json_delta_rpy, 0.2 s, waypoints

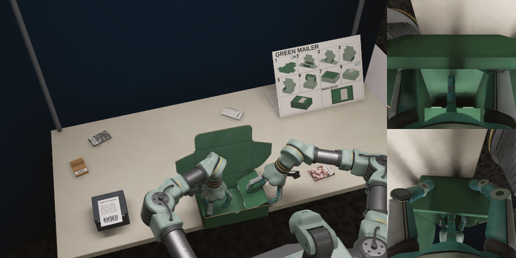R 519 -145 52, 15 40 -90, -79 59 13, 80, tips 0 -46 147, 41 23 146, -45 25 146. L 543 34 17, -1 0 -100, 93 37 -1, 57, tips 0 36 146, 31 -18 146, -31 -18 146. Base. Camera -369 395 1409, 67 -22 -70, -35 -93 -4

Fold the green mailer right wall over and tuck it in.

{"right": {"position": {"x": 5.4, "y": -1.5, "z": -6.6}, "rotation": {"roll": -9.5, "pitch": -4.9, "yaw": -1.5}, "grip": 0.53, "thumb": {"thumb_x": 0.0, "thumb_y": 4.9, "thumb_z": -0.5}, "index": {"index_x": -4.0, "index_y": -2.5, "index_z": 0.0}, "middle": {"middle_x": 0.8, "middle_y": 0.3, "middle_z": 0.2}}, "left": {"position": {"x": -0.2, "y": 0.1, "z": -10.1}, "rotation": {"roll": 0.0, "pitch": -0.4, "yaw": -0.1}, "grip": 0.41, "thumb": {"thumb_x": 0.0, "thumb_y": 0.7, "thumb_z": 0.6}, "index": {"index_x": -0.8, "index_y": -2.1, "index_z": 1.8}, "middle": {"middle_x": -1.1, "middle_y": -1.8, "middle_z": 1.1}}}
